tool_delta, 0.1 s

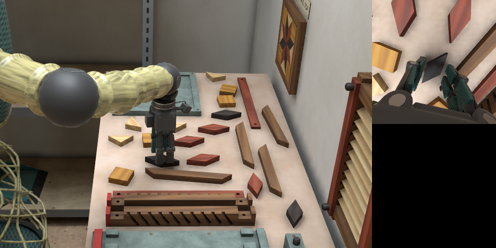R -25 965 1467, 0 100 0, 24 0 -97, 48. Base. Camera 1005, 2 51 86, 100 -4 0

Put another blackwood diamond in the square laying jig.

R500500510 B500500500
